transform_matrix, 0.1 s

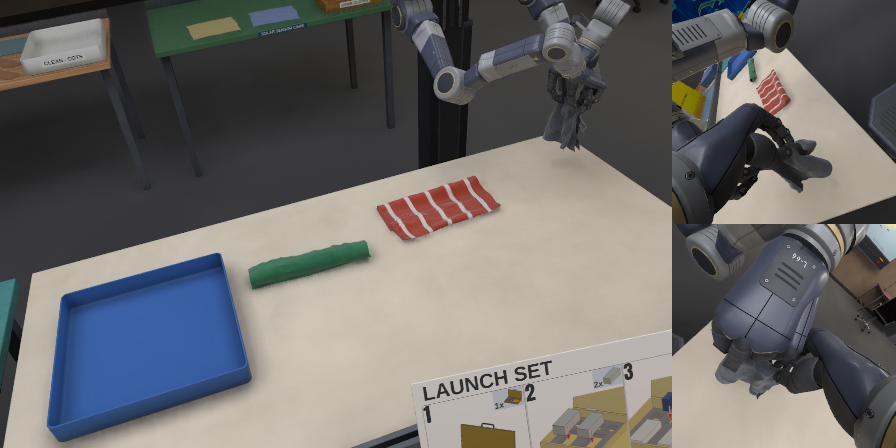R 534 65 196, -6 -1 -100, 0 100 -1, 0, tips 15 37 125, 23 51 126, 6 53 125, -10 43 56, -22 42 51. L 457 65 197, 6 0 -100, 1 100 0, 0, tips 12 -39 124, 23 -53 125, 6 -54 125, -10 -43 56, -22 -42 51. Base. Camera 1662 -903 916, -77 19 -60, 31 95 -10
right matrix: -0.998 0.002 -0.062 0.534 0.003 1.000 -0.009 0.065 0.062 -0.009 -0.998 0.196; gripper: 0.000; thumb: 0.015 0.037 0.125; index: 0.023 0.051 0.126; middle: 0.006 0.053 0.125; ring: -0.010 0.043 0.056; little: -0.022 0.042 0.051
left matrix: -0.998 0.007 0.061 0.457 0.006 1.000 -0.004 0.065 -0.061 -0.004 -0.998 0.197; gripper: 0.000; thumb: 0.012 -0.039 0.124; index: 0.023 -0.053 0.125; middle: 0.006 -0.054 0.125; ring: -0.010 -0.043 0.056; little: -0.022 -0.042 0.051
base: 0.000 0.000 0.000

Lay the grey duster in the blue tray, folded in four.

right matrix: -0.998 0.002 -0.061 0.534 0.003 1.000 -0.008 0.064 0.061 -0.008 -0.998 0.196; thumb: 0.017 0.053 0.119; index: 0.021 0.043 0.123; middle: 0.005 0.047 0.122; ring: -0.011 0.043 0.055; little: -0.022 0.041 0.051
left matrix: -0.998 0.007 0.061 0.456 0.007 1.000 -0.003 0.064 -0.061 -0.002 -0.998 0.197; thumb: 0.017 -0.055 0.118; index: 0.022 -0.048 0.123; middle: 0.005 -0.046 0.121; ring: -0.011 -0.043 0.055
base: 0.002 -0.011 0.000
